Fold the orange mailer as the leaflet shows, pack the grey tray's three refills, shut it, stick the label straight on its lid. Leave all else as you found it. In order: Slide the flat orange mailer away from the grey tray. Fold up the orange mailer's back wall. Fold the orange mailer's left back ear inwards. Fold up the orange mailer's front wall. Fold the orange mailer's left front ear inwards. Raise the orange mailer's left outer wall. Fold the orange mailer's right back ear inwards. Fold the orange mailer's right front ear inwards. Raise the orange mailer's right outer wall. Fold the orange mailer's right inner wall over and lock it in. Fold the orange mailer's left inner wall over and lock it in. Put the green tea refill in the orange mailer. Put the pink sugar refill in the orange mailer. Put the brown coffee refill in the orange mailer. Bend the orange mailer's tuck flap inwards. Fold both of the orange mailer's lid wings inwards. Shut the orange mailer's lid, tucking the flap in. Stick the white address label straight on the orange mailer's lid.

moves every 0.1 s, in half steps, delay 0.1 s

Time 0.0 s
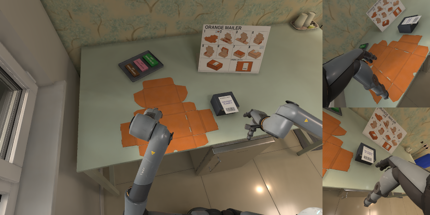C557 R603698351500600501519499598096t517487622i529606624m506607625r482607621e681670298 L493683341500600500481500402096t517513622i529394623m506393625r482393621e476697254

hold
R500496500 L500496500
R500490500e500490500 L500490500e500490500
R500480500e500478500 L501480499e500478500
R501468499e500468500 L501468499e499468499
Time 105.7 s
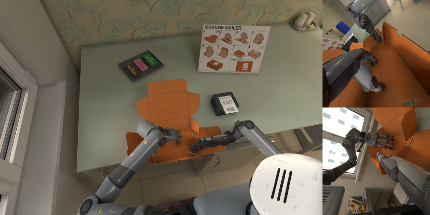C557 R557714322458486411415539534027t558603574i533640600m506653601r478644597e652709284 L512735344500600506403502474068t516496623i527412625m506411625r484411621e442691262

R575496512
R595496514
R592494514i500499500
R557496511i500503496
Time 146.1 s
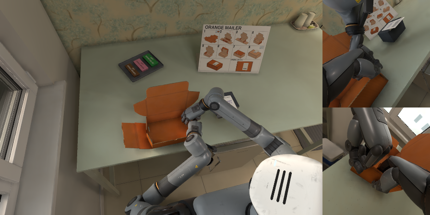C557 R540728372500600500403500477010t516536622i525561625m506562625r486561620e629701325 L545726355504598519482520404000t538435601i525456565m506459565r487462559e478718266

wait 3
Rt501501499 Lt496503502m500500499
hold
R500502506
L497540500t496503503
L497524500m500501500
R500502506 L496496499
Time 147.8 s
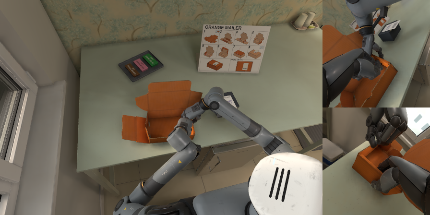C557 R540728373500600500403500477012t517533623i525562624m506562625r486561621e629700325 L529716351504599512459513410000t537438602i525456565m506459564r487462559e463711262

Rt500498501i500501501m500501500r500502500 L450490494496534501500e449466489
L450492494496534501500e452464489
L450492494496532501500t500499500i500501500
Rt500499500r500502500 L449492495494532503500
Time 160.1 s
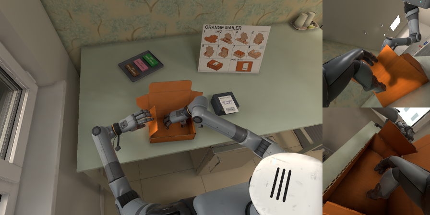C557 R519733370498600506400498498068t517505624i527588625m506589625r484589621e618703325 L483717366580545541453588495073t517498624i528407625m506409624r483409621e468712269

L517506505495506523500i500501500
Rt501502500i500503500 L514510505492508526500
Rt500505500i500500499m500498500 L511510506490508530500
Rt500509500i500497500m500497500 L511512506490506533500t500499500i500502500m500501500r500501500
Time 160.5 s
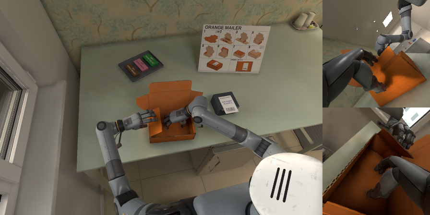C557 R519733370498600506400499498067t517505624i527588625m506589625r484589621e618703325 L486719367572560534438578493073t517498624i528407625m506409624r483409621e465710270

Rt500513500i500495500m500496500 L513514504490506533500t500497500
Rt500510500i500496500m500498500 L511516506488506533500t500492500i500505500m500503500r500503500
Rt501506500 L511516506488506533500t500483500i499509501m500505500e476482507
Rt501503500i500498500m500501500 L510516507488506533500t501481499i499511501m500507500r500505500
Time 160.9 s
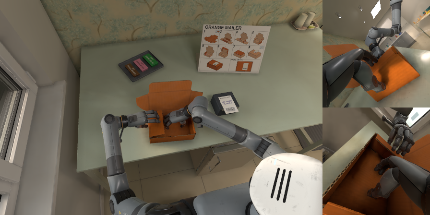C557 R519733370499600506400499498061t516509624i527587625m506586625r484589621e618703325 L488723367556578526421560491063t517490624i527411625m506412624r484411621e461707271

Rt501500500m500502500 L509518506489506531500t500492500i500506500m500503500
Rt500499500i500501500 L509518506489506531500t501498500m500503500r501507500
Rt500499500 L509520506488504533500t501501500
Rt500498500 L509518506488504530500t501497500i500505500m500504500r501506500
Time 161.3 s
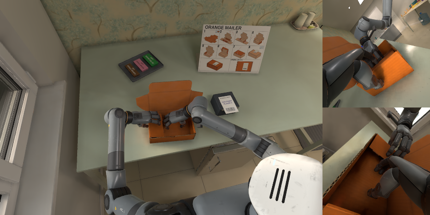C557 R519733370499600506400499498061t517509624i527586625m506588625r484589621e618703325 L489726367537592516408539490053t517486624i527416625m506416624r484418621e458704274

Rm500501500 L504518504488502530500m500504500r500505500
Rt500497500 L501516504489502528500t500495500
Ri500502500 L501514504489502526500t500495499i500503500m500503500r500504499
L500512506489502523500t500495499i500503500m500503500
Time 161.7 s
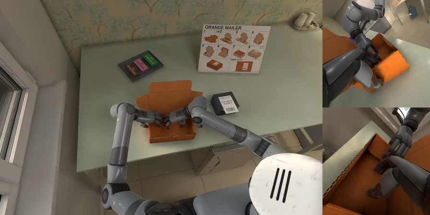C557 R519733370499600506400499498062t517509624i527586625m506588624r484589621e618703325 L489729367517598508402518489047t517483624i527419625m506420624r485423621e456700278

L499510504490500519500i500504499m500503500r500503500
L497510503493500516500t500496500i500504500m500504500r500501500
L496508501494500511500
L494506503496500510500t499496500m500503500r500501500
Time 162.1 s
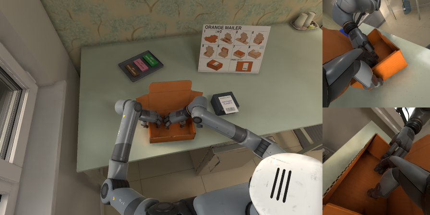C557 R519733370499600506400499498062t517509624i527586625m506588624r484589621e618703325 L488731367506600503401506489039t517479623i526423625m506424624r485425621e455698280

L494504503496500510500t499496500i500503500m500503500
Rt500496500 L494504503496500507500t500497500i500503500m500503500
L494502503497500506500t501497500i500504500m500504500
L493500502t501497500m500504500
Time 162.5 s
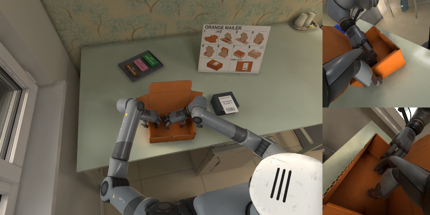C557 R519733370499600506400499498062t517509624i527586625m506588624r484589621e618703325 L487731367500600500401500489034t517475623i526425625m506425624r485426621e455697282

L493496502500500500500i500504500m500504500
L493496502t500497499i500504499m500505499
L493498502i500504499m500505499r500501500
L493498502t500498499i500504499m500505499
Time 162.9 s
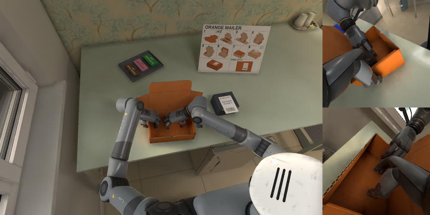C557 R519733370499600506400499498062t517509624i527586625m506588624r484589621e618703325 L486730367500600500401500489028t517472622i526428624m506427625r485426621e455697281

L490498502t500499500
Lt500499500
L494500503t500498500i500503500r500501500
L496500501t500497500i500504500m500505499
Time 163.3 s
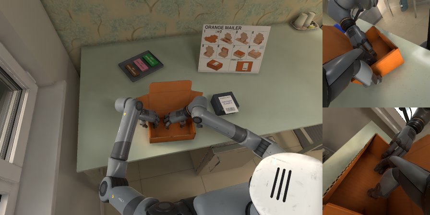C557 R519733370499600506400499498062t517509624i527586625m506588624r484589621e618703325 L485730367500600500401500489026t517470622i526428625m506428625r485427621e454697281

L496498501t500496499i500505499r500501500
L496496501t500495499i500506499m500506499r500501500
L497494503t500495499i499507499m500506499r500501500
L497492503t500495499m500506499r500501500
Lt501494498i499508498m500507498r500502500
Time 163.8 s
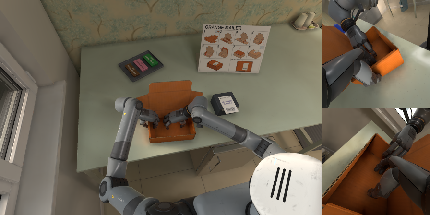C557 R519733370499600506400499498062t517509624i527586625m506588624r484589621e618703325 L485729367500600500401500489020t517466622i526430625m506430625r485428621e454697281

Lt501492498i499508498m500508498
Lt501492498i499509498r500502500
Lt501491497i499509498r500502500
L497500503t501489497i499510498m500509498
L497504503t501488496i499511497m500509497r500502500
Lt501487496r500502500
Lt502486495i499512497m500509497r500502500
Lt502485495m500510497r500503499
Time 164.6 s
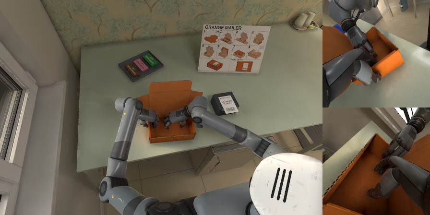C557 R519733370499600506400499498062t517509624i527586625m506588624r484589621e618703325 L485729367500600500401500489017t517466622i525432625m506432625r486432621e454697281

Lt502484494i499513497
Lt502483494
L494502503t502481493i499513496
L494500503
L494496503t503480492i499515496m500511496
hold
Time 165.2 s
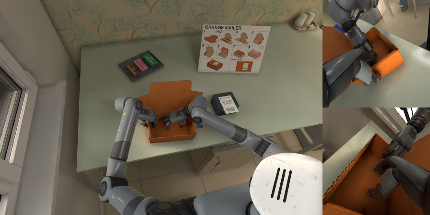C557 R519733370499600506400499498062t517509624i527586625m506588624r484589621e618703325 L485729367500600500401500489016t517465622i525432625m506432625r486432621e454696281

L497496503t503477491i499517495m500513496
hold
Lt503475489i499518494m500514495
Lt504474488i499518494r500503500
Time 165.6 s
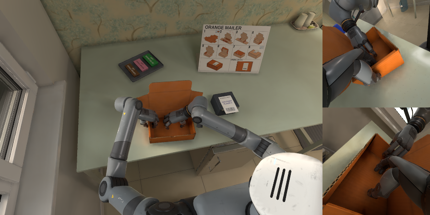C557 R519733370499600505400499498062t517509624i527586625m506588624r484589621e618703325 L485729367500600500401500489012t517463622i525435624m506434625r486433620e454696281

L500500503t504474488i499518494m500513495
L500502503t504474488r500503500
Lt504476488i499514495r500503499
L504500501t504475488m500509497r500503499
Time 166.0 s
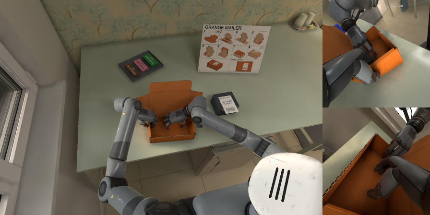C557 R518733370499600506400499498063t517508624i527586625m506588624r484589621e618703325 L484729367500600500401500489004t517459621i525440623m506439624r486437620e454696281

hold
hold
R506484494
R504452487
R496422482i500502500 Lt504478489i499513495r500501500
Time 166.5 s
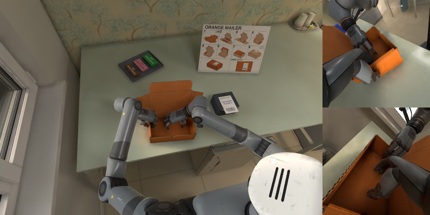C557 R519729369499600505400499498066t517506624i527588625m506588624r484589621e618703326 L484729367500600500401500489003t517459621i525440624m506439624r486438620e454697281

R491416475t500503500i500497500m500497500r500497500 Lt503484493i499509497m500506498
R481432471500508503500t500509500i499491500m500492500r501491500
R474456469500518503500t500512500i499488500m500488500r501488500e482508493
R474474472500526506500t500511500i499488500m500488500r501488500
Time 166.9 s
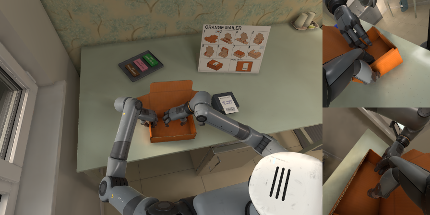C557 R516715363498600505400498504052t517513624i527580625m506581625r484581621e616701327 L485729367500600500401500489004t517459621i525439624m506439624r486437620e454696281

R480482478499530507500t500510500i499488500m500488500r501488500
R483486480499532507500t500509500i499488500m500488500r501488500
R483488480502532507500t500509500i499493500m500490500r501490500
R481490479502532507500t500509500i500495500m500495500r500495500
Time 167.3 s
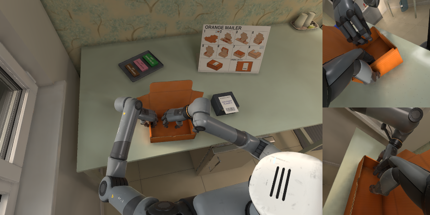C557 R512711358494600506404492527026t517524624i525566625m506567625r486567621e613705323 L485729367500600500401500489004t517459621i525439624m506439624r486437620e454696281

R483494478500534506500t500504500i500497500m500497500r500497500
R484494476502534507500t500503500
R484498473502532507500t501504498i500496499m500497499
R484500473500532508500t500501500i500499500m500499500
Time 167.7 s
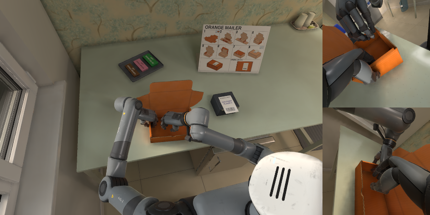C557 R508710353490599508414487550017t517530623i525563625m506563625r486564621e610709318 L485729367500600500401500489004t517459621i525439624m506439624r486437620e454696281

R487502476500530506500
R493502485500520503500
hold
hold
